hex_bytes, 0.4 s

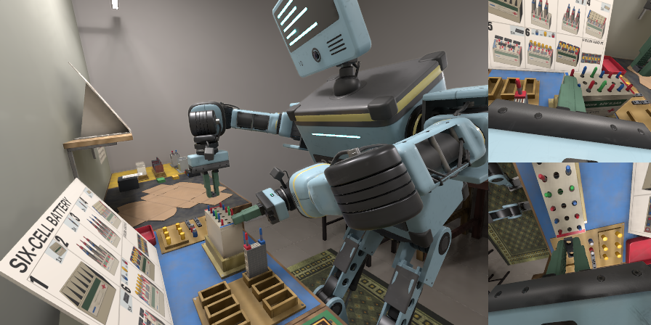R -118 233 673, 0 100 -1, -90 0 -44, 13. L -45 270 557, -95 23 -20, -20 0 98, 0. Base. Camera 408, -2 22 98, 100 10 0

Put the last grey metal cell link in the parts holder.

4098AD92A800800800FF680D7FF7FE800800800FED800800800
